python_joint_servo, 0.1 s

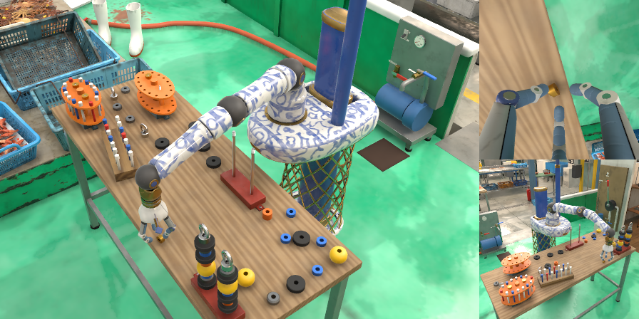R joints -22 79 -31 38 33 69 48, 692 135 57, 0 0 -100, 69 -73 0, 40, tips 0 -28 146, 24 14 146, -24 14 146. Torso joints 579. Base. Camera 1092 1147 1326, -43 -61 -67, -82 58 1
arm.servo_j([-0.377, 1.373, -0.547, 0.657, 0.574, 1.207, 0.846])
arm.gripper.move(0.040)
arm.move_thumb(0.000, -0.028, 0.146)
arm.move_index(0.024, 0.014, 0.146)
arm.move_middle(-0.024, 0.014, 0.146)
torso.move(0.579)
base.move(0.000, 0.000, 0.000)

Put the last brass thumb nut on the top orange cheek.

arm.servo_j([-0.378, 1.369, -0.546, 0.665, 0.574, 1.202, 0.842])
arm.move_thumb(0.000, -0.028, 0.147)
arm.move_index(0.025, 0.014, 0.147)
arm.move_middle(-0.024, 0.015, 0.147)
